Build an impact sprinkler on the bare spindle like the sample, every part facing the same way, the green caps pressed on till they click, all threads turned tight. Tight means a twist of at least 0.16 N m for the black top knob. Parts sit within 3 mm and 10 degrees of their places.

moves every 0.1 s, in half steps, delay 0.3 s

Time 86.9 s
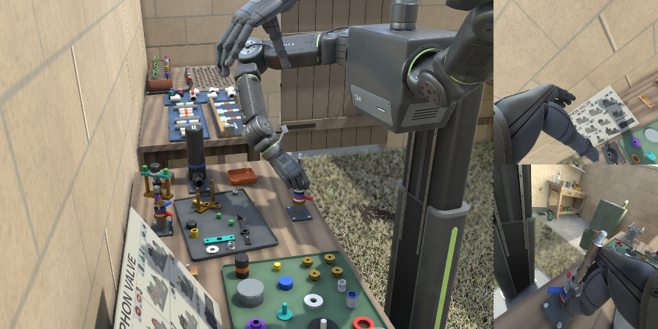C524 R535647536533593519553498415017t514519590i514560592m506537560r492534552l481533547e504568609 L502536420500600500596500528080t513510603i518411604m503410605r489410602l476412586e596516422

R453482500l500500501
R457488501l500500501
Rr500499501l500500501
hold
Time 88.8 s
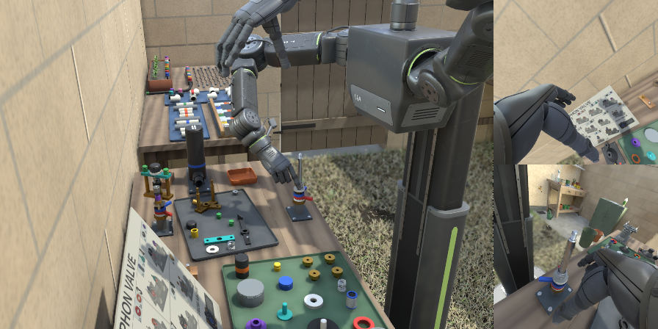C524 R526642536532593520553500415059t513491604i512589604m506536562r492534556l482533549e504565610 L502536420500600500596500528080t513510603i518411604m503410605r489410602l476412586e596516422

Re511540518
Re518560525
Re522568526
R502500502e526574525
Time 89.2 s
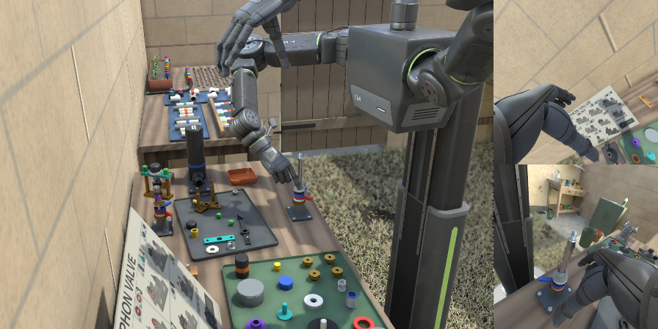C524 R526642536532593520553500415060t513490603i512589604m506536562r492534556l482533549e504566610 L502536420500600500596500528080t513510603i518411604m503410605r489410602l476412586e596516422

Re521558518
hold
hold
hold
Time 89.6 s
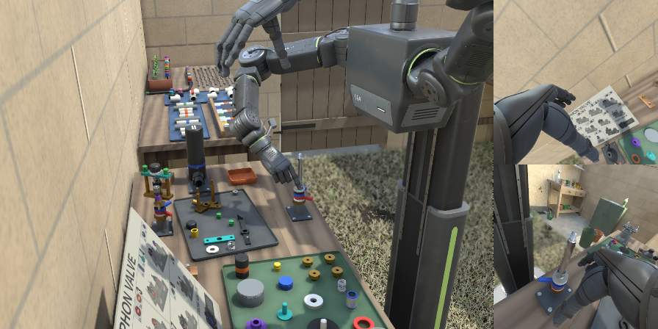C524 R526641536532593520553500415060t513490603i512589604m506536562r492533556l482533550e507576614 L502536420500600500596500528080t513510603i518411604m503410605r489410602l476412586e596516422

hold
hold
hold
R483500507498510500500
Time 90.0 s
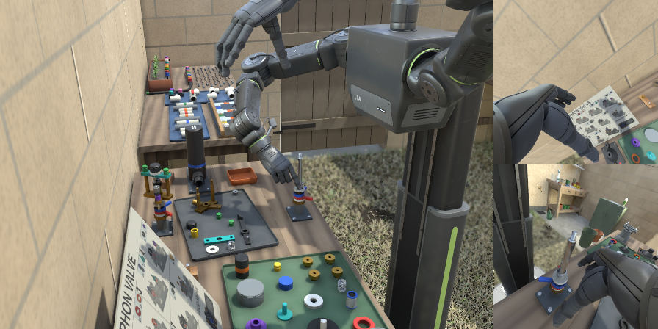C524 R526642536532593520553500415060t513490603i512589604m506536562r492533556l482533550e509580615 L502536420500600500596500528080t513510603i518411604m503410605r489410602l476412586e596516422

R461498514498522502500
R433498521498536502500
R414498526497546504500
R393500532499556504500
R376498536499564506500
R365498540499572506500e518484538
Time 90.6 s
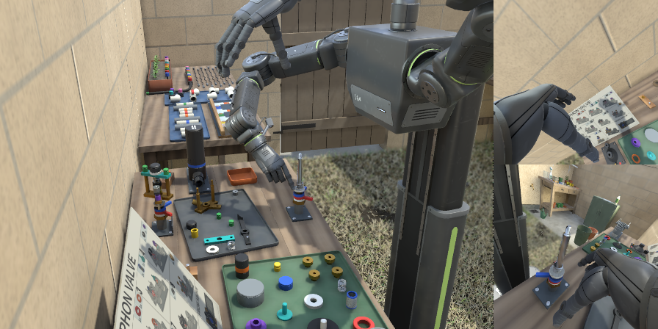C524 R521641537533593516544500410060t513490603i512589604m506536562r492533556l482533550e510580619 L502536420500600500596500528080t513510603i518411604m503410605r489410602l476412586e596516422

R359498541499574508500e515482531
R361498541501576508500
R363498541501574506500
R374498537501568506500
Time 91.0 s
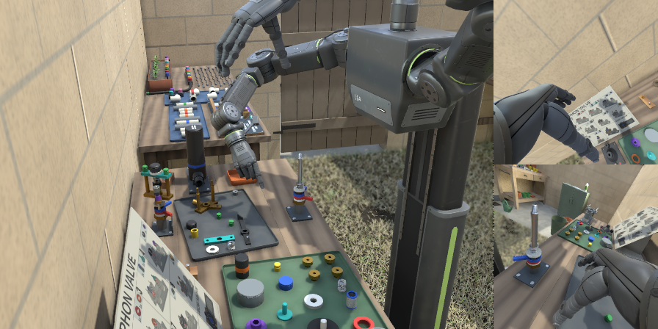C524 R502641542535594504512500401060t513490603i512589604m506536562r492533556l482533550e513578626 L502536420500600500596500528080t513510603i518411604m503410605r489410602l476412586e596516422

R385498533501562506500
R402498528501554506500
R417498522503546505500
R434498519501538504500
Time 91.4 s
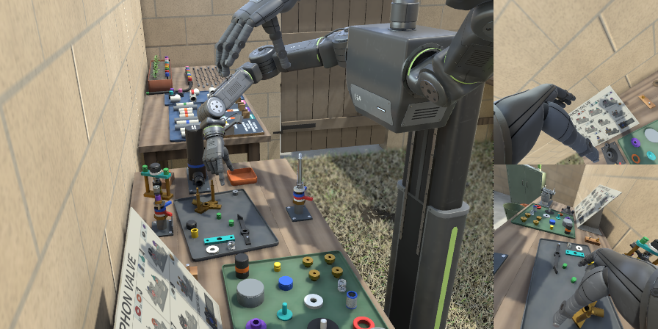C524 R477641549531595489467500405060t513490603i512589604m506536562r492533556l482533550e515576629 L502536420500600500596500528080t513510603i518411604m503410605r489410602l476412586e596516421

R447498513501530504500
R466498510502520502500
Re493492493
hold
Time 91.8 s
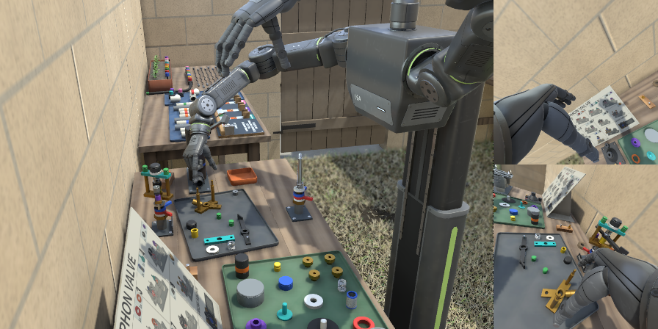C524 R464641552526595484446500416060t513490603i512589604m506536562r492533556l482533550e515575628 L502536420500600500596500528080t513510603i518411604m503410605r489410602l476412586e596516421

hold
hold
hold
hold
